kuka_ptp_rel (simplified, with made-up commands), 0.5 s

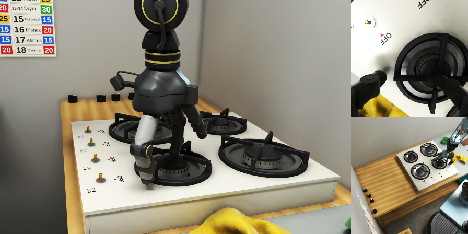R joints 40 29 4 131 6 18 -68, 462 -269 99, 6 4 -100, 90 43 8, 79, tips 0 -52 175, 30 123 158, 0 50 178, -30 123 158. Torso joints 589. Camera 110 -737 365, 60 74 -30, 78 -62 4

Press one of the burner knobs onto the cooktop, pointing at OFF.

PTP_REL {A1 -0.07, A2 -2.88, A3 -0.09, A4 -0.14, A5 -0.20, A6 3.02, A7 0.39}
GRIP(79.9)
